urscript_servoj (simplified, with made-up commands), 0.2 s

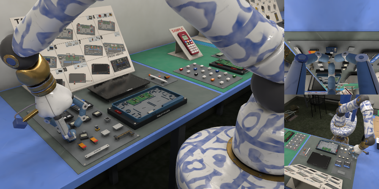R joints -56 44 -24 90 -1 62 67, 461 238 28, 0 -36 -93, 86 -47 18, 17, tips 0 -16 133, 14 8 133, -14 8 132. Torso joints 413. Base. Camera -84 497 419, 65 -61 -45, -68 -73 -1
servoj([-0.9698, 0.7622, -0.4167, 1.5627, -0.0102, 1.0843, 1.1624])
rq_move(225)
set_thumb([0.000, -0.016, 0.133])
set_index([0.014, 0.008, 0.133])
set_middle([-0.014, 0.008, 0.132])
set_torso([0.413])
set_base([0.000, 0.000, 0.0000])

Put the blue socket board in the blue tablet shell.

servoj([-0.9685, 0.7830, -0.4163, 1.5689, -0.0048, 1.0566, 1.1634])
rq_move(224)
set_index([0.015, 0.009, 0.133])
set_middle([-0.014, 0.009, 0.133])
set_base([0.000, 0.000, -0.0002])
